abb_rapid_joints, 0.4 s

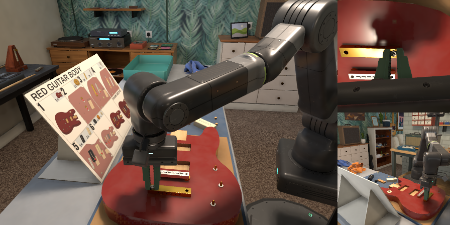R joints -54 50 49 0 81 -58, 490 486 82, 0 0 -100, 93 37 0, 9. Torso joints 337. Camera 307 824 471, 34 -82 -47, -92 -39 0
MoveAbsJ [-54.2,49.8,49.2,0.1,80.9,-57.8], vmax, fine, tool0;
g_MoveTo 9.2;
Set_torso [337.3];

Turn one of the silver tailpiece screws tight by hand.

MoveAbsJ [-54.2,49.8,49.2,0.1,80.9,-4.0], vmax, fine, tool0;
g_MoveTo 0.0;
